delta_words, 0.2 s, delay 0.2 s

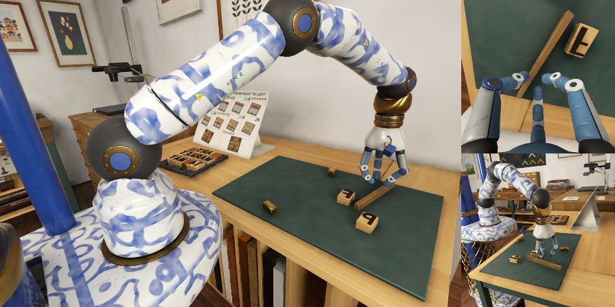R 381 311 537, 0 100 1, -54 0 84, 21, tips 0 -25 147, 14 8 147, -14 8 146. Base. Camera 372, -3 36 93, 100 7 0

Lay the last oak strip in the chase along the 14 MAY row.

R right 2 down 24 close 1t500501499i500500500m500500500 B500500500
